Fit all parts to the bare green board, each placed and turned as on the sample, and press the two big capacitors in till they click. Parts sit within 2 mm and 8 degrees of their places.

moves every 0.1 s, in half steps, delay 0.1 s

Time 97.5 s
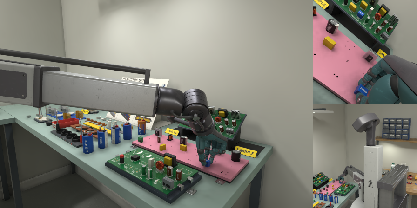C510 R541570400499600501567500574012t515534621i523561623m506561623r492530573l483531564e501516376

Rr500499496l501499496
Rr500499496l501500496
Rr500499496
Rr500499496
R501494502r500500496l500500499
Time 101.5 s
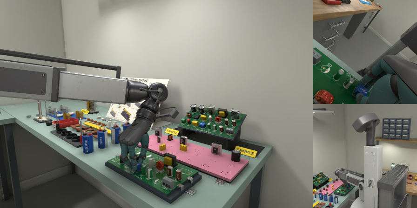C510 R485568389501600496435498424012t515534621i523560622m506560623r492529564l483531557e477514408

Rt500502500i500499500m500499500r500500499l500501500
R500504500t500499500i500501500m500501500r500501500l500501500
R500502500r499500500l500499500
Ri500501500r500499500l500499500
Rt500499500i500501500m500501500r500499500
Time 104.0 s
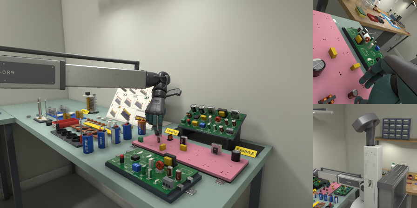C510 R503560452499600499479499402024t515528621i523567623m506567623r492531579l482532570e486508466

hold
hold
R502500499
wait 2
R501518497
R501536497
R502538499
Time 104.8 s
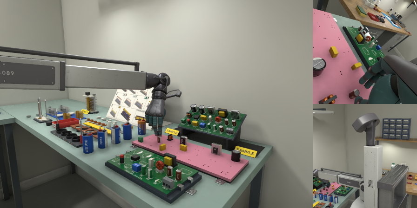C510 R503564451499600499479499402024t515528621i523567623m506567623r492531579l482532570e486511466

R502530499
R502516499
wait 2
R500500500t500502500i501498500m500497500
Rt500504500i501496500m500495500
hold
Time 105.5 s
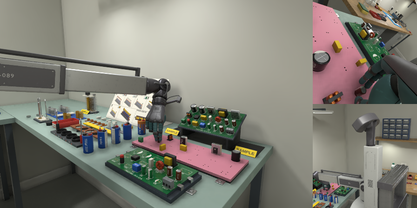C510 R504568451499600499479499402020t515529621i524565623m506565623r492531579l482532570e486515466

Rt500503501i500496500m500495500
Rt500503500i500496499
Rt500504500
Rt500502499i499500500r500500499
Rt501506498i499499500m500497499r500499497l501500499
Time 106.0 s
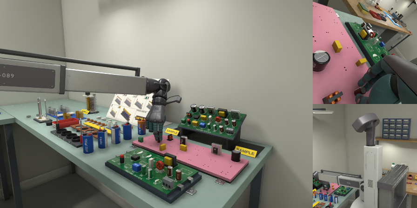C510 R504568451499600499479499402012t515534622i524561622m506560623r492531578l482532570e486515466

Rt501510497i499496500m500495498r500499496l502499496
Rt501508498r500499496
R502502499m499494498r500499496l502499496
R502504499t501508498i499494499m499493498r500499496l501499496
Rt501509497r500499496l501499496
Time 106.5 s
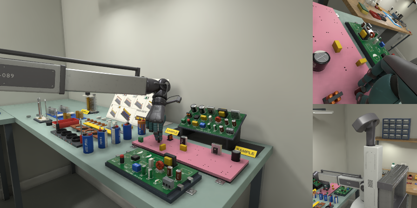C510 R504569451499600499479499402009t515535621i523560622m506558623r492530574l483531565e486515466

Rt501511496r500499496l501499496
Rr500499496l501500497
Rt500509497i500497499m500496498r500499496l501500498
Rt500508497r500499496l500501498
R500494500t500507498i500498500m500497499r500500496
R500480500t500506498
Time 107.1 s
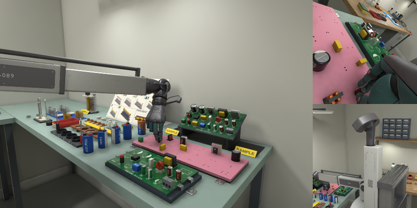C510 R504569451499600499479499402008t515535622i524559622m506558623r492528568l484530559e486515466

R501456497500496500500t501510497i499496499m500495498
R500432494499490498500t501511496m500494497r500500497l500501500
R499438479500474500500t501512496i499495499m500493497
R501464455500448500500
R501488438500430500500r500501498l501500500
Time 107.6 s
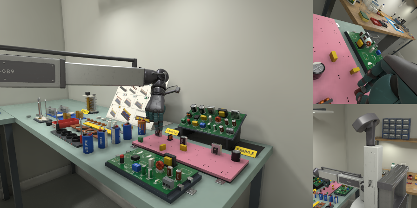C510 R504556448500600499494499400008t515535622i524559622m506558623r492528565l483531557e479503460

R499496432500422500500i499495499
R499500432499422498500
R500500434499422498500
R500500434499422498500
R499500432499422498500
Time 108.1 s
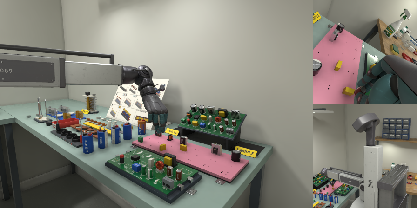C510 R503554430499600499563500422008t515535622i524559622m506558623r493529564l483531557e460502434

R499500432500422500500
R499500432500422500500
R499502432501422497500
R501502432501422497500
R501500432500422500500
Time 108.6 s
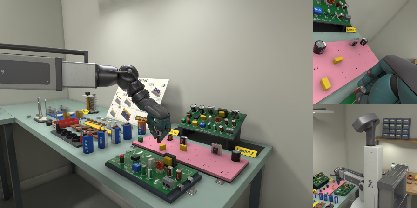C510 R503555411499600499599501486008t515535622i524559622m506558623r493529564l483531557e451502401

R501500432500422500500
R501500432500422500500
R502500434500422500500
R502500434500422500500
R502500434501422502500
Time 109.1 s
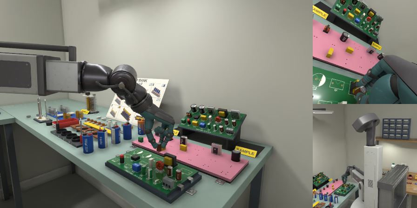C510 R503554393500600499582501557008t515535622i524559622m506558623r493529564l483531557e459502371

R502500434501422502500
R500500434501422502500
R499512445501434502500
R501530461499454503500
R501532478499474503500
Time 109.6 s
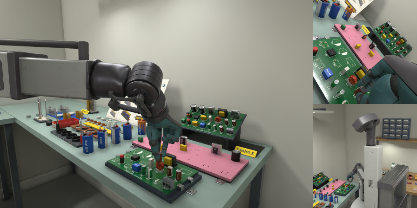C510 R502557375501600500525500597008t515535622i524559622m506558623r493529564l483531557e474504352

R502518493
hold
hold
hold
R501500502500498500500
R501504502
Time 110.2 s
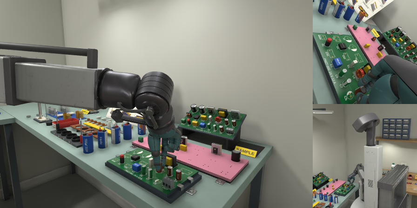C510 R502559374500600500521500598008t515535622i524559622m506558623r493529564l483531557e476506350

R499520503
R497536503502498499500
R497532503
R501518502
R501510502
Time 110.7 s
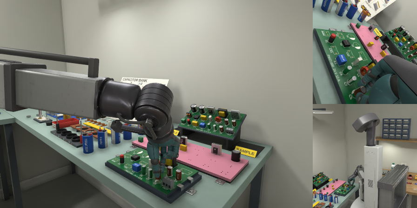C510 R502565374500600501520499598008t515535622i524559622m506558623r493529564l483531557e476512350

hold
hold
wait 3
R501498502
hold
R501500504
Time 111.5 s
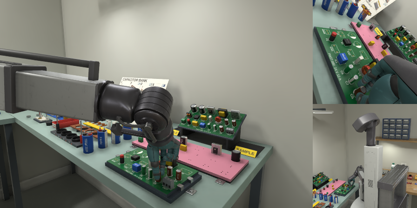C510 R502566374500600501520499598008t515535622i524559622m506558623r493529564l483531557e476512350

hold
hold
R501504502500498500500t501509497i499496499m500495498
R501506502t500503499i500499499m500498499
Rt500499500i500501500m500501500r500500501
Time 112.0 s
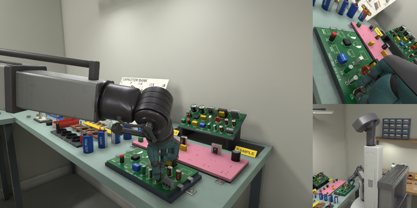C510 R502567375501600501519499598009t515535622i524559622m506558623r493529564l483531557e476513350

Rr500500501
Ri500501500m500501500r500500499
Rt500499500i500501500m500501500r500500499
Rt500497500i500503501m500503500
Rt500494500i500506501m500508500r499500503l500500502
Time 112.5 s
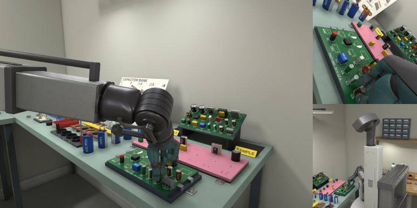C510 R502567375501600501519499598012t515533622i524561622m506560623r493529565l483531557e476513350

Rm500506500r499501507l499500505
Rt500498500r499501505l500499507
R501496502l499501508
R503470501t500499500i500502500m500502500r500501503l500501504
R509446507500502500500i500502500r500501503l500501503
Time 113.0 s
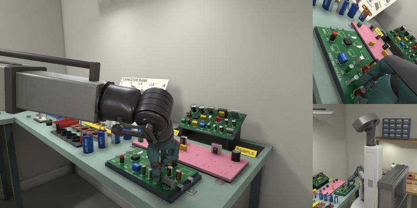C510 R502564375501600501519499598023t515528622i524567623m506567623r492530572l482531565e476511350

R536452534498510501500m500501500r500501503l500501502
R565472564496518501500i500501499r499501503l500501502
R585488576496522501500l500501502
R588498579496526501500r500500502l500501502
R589502581496526501500
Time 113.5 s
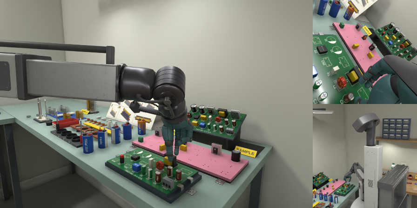C510 R517557388499600498532502595026t515527622i524568623m506568623r491531576l482532568e489504365

R589502581496526501500r500500501
R589502583496526501500l500500502
R589500583496526501500
R590500580498526501500l500500501
R587502577498526501500
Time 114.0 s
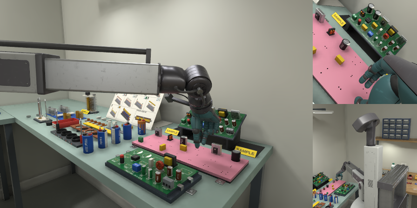C510 R541557410495600494554507584026t515527622i524568623m506568623r491531578l482533570e509503387

R573502567498522501500l501500501
R558500554497516499500
R534500528497510499500
R510500509
hold
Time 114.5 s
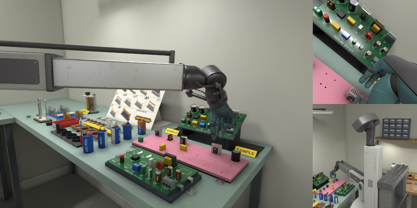C510 R556557423493600493566510574026t515527622i524568623m506568623r491532578l482533570e519503400

hold
hold
hold
R502520499
R503538497
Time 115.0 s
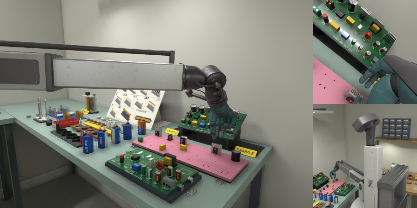C510 R556559423493600493566509574026t515527622i524568623m506568623r491532578l482532570e519504399

R503540497
R500532500
R500516500
hold
hold
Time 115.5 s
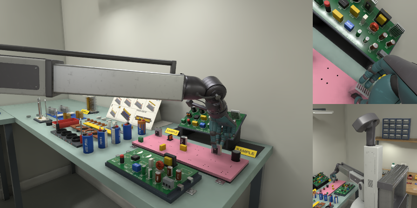C510 R556565423493600493566509574026t515527622i524568623m506568623r491532578l482532570e519510399

R501500502t500503500i500499500m500496500
Rt500505500i500496500m500495500
Ri500492500m500494500
Rt500504500i500494500m500495500
Rt500504500
Rt500501500i499501500
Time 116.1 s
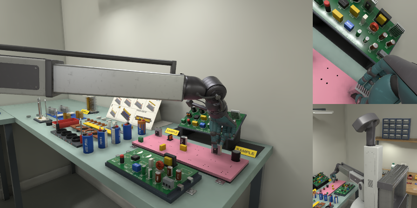C510 R556565423493600493566509574014t515533622i524562623m506561623r491532578l482532570e520510399

Rt501505498i499498499m500496498r500499498l500500499
Rt501509496i499495499m500494497r500499496l501499496
Rt501511496m499494497
R500502500r500499496l502499496
R500504500i499495499m499494498r500499496l502500496
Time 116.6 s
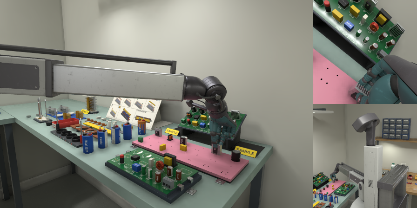C510 R556566423493600493566509574010t515535621i523560622m506559622r491530575l483531566e520510399

Rm500494498r500499496l501500496
Rr500499496l501499496
Rr500499496l500499496
Rr500499496l500500496
R498494501r500499496
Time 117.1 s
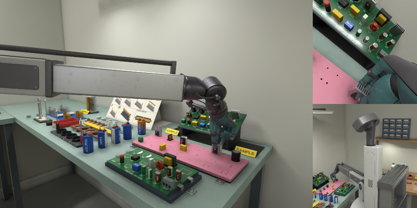C510 R556566423493600493566509574010t515535621i523560622m506559623r492529570l483530560e520510399

R498478501r500500496l500500498
R496462495500512500500
R489456487500536500500r500500497
R477466478500558500500
R470484470500574500500
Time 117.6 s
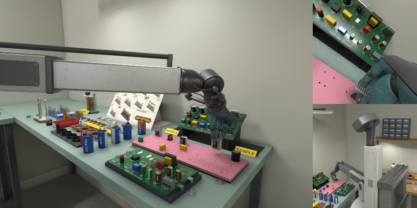C510 R554558421492600495579509560010t515534621i523560622m506559623r492528565l483531557e512503400

R467496467500584500500r500501497
R467500467498588501500
R467500467498590501500
R468500465498590501500
R466500465498588501500
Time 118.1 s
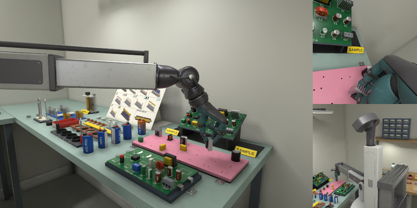C510 R544557410491600503596510475010t515534621i523560622m506559623r492529564l483531556e497502406

R466500465498588501500
R466500465496588501500
R466500465496590501500
R466500465499590503500
R468502465499588503500
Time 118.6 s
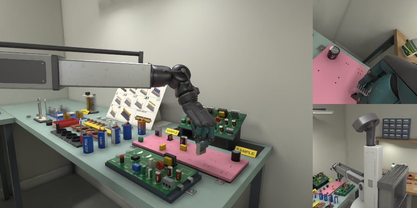C510 R535556401496600508545509411010t515534621i523560622m506559623r492529564l483531556e497502413

R468502465499588503500
R466500465499590503500
R466500465499590503500
R467500467499588504500
R468500471499580504500
